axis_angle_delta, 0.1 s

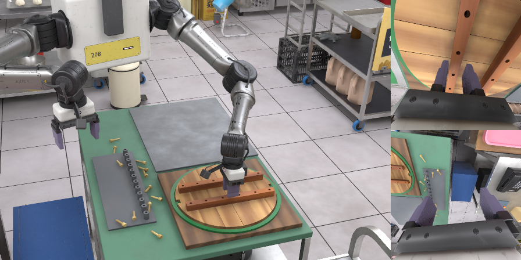R 534 -304 1254, 0 0 -100, 1 -100 0, 88. L 585 179 928, 0 0 -100, -96 26 0, 30. Base. Camera 1705 -666 1982, -73 46 -51, 52 85 1

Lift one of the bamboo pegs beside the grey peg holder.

right position: 0.3 3.1 -4.9; rotation: 0.00 0.00 1.00 2.0; gripper: 4.8
left position: 0.1 0.1 2.2; rotation: 0.48 0.87 0.11 0.1
base: 0.0 0.0 0.0
